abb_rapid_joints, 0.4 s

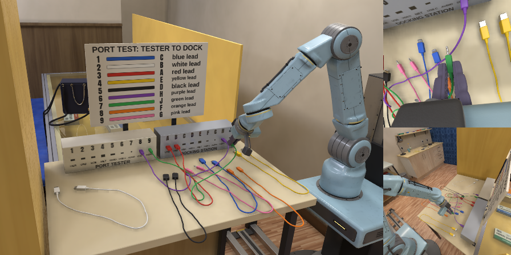R joints 1 15 -13 126 -64 43 108, 446 -188 98, 9 -57 -82, -100 -4 -9, 9. Torso joints 428. Base. Camera 1055 758 599, -39 -84 -38, -91 41 5
MoveAbsJ [1.2,15.3,-12.7,125.8,-64.1,43.0,107.9], vmax, fine, tool0;
g_MoveTo 8.9;
Set_torso [428.3];
Set_base [0.0,0.0,0.0];

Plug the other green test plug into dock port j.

MoveAbsJ [6.3,14.1,-19.3,134.6,-72.6,31.9,116.3], vmax, fine, tool0;
g_MoveTo 0.0;
Set_base [0.0,0.1,0.0];
